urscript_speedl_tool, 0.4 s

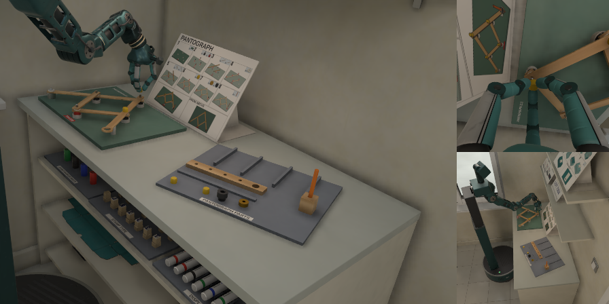R -262 523 1567, 0 100 0, -91 0 -40, 12, tips 0 -13 152, 13 8 151, -13 7 152. Base. Camera 1393, 5 43 90, 99 -12 0

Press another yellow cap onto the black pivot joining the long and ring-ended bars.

speedl(in_tool([-0.001, -0.004, 0.023, 0.00, 0.00, 0.02]), a=5)
rq_move(255)
set_thumb([0.000, 0.000, 0.000])
set_index([0.000, 0.000, 0.000])
set_middle([0.000, 0.000, 0.000])
set_base([0.000, 0.000, 0.000])
